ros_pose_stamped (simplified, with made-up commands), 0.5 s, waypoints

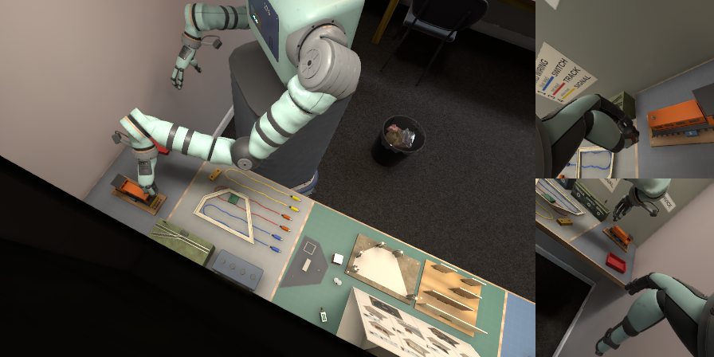R 283 -183 122, 0 0 -100, 90 43 0, 81, tips 13 -10 103, 18 89 104, 3 90 105. L 510 158 104, 0 0 -100, -32 -95 0, 11, tips 13 -27 104, 18 -51 105, 3 -49 105. Base. Camera 370 576 932, -21 -34 -92, -91 41 6
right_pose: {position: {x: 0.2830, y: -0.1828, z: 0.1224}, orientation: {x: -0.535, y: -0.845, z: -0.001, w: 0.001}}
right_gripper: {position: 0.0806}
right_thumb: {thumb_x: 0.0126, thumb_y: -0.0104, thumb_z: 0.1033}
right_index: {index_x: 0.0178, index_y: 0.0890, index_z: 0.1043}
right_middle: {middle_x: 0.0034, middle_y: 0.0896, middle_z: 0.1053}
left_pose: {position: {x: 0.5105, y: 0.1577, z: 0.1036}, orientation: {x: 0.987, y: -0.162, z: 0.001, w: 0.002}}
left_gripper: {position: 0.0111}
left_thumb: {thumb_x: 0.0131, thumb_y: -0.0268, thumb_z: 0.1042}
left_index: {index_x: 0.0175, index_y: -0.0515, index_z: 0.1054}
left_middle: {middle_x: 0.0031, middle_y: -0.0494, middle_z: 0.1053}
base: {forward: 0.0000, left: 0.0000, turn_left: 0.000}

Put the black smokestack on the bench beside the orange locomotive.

right_pose: {position: {x: 0.2830, y: -0.1819, z: 0.1226}, orientation: {x: -0.535, y: -0.845, z: 0.000, w: 0.000}}
left_pose: {position: {x: 0.4579, y: 0.1631, z: 0.0387}, orientation: {x: 0.955, y: -0.297, z: -0.001, w: 0.001}}
left_gripper: {position: 0.0000}
left_thumb: {thumb_x: 0.0157, thumb_y: -0.0452, thumb_z: 0.0973}
left_index: {index_x: 0.0168, index_y: -0.0390, index_z: 0.1005}
left_middle: {middle_x: 0.0036, middle_y: -0.0436, middle_z: 0.1023}
base: {forward: -0.0001, left: 0.0001, turn_left: 0.000}
